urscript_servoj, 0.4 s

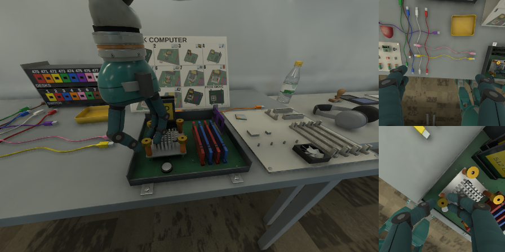R joints 94 25 -79 93 84 -84 133, 408 48 72, 0 -1 -100, 70 -72 1, 21, tips 0 -20 146, 12 19 147, -12 18 146. L joints 98 77 -62 80 -81 107 -62, 511 372 313, 0 1 -100, 0 -100 -1, 126, tips 0 75 145, 12 -74 147, -12 -74 147. Torso joints 467. Base. Head -8 33. Camera 196 -12 236, 83 -12 -54, -14 -99 0
servoj([1.6475, 0.4443, -1.3809, 1.6311, 1.4619, -1.4601, 2.3291]) # right
rq_move(212) # right
set_thumb([0.000, -0.020, 0.146]) # right
set_index([0.012, 0.019, 0.147]) # right
set_middle([-0.012, 0.018, 0.146]) # right
servoj([1.7173, 1.3367, -1.0864, 1.3896, -1.4075, 1.8687, -1.0900]) # left
rq_move(0) # left
set_thumb([0.000, 0.075, 0.145]) # left
set_index([0.012, -0.074, 0.147]) # left
set_middle([-0.012, -0.074, 0.147]) # left
set_torso([0.467])
set_base([0.000, 0.000, 0.0000])
set_head([-0.1412, 0.5748])

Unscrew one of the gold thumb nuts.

servoj([1.6240, 0.4402, -1.3527, 1.6343, 1.4344, -1.4817, 2.8037]) # right
rq_move(236) # right
set_thumb([0.000, -0.013, 0.146]) # right
set_index([0.012, 0.014, 0.147]) # right
set_middle([-0.012, 0.013, 0.146]) # right
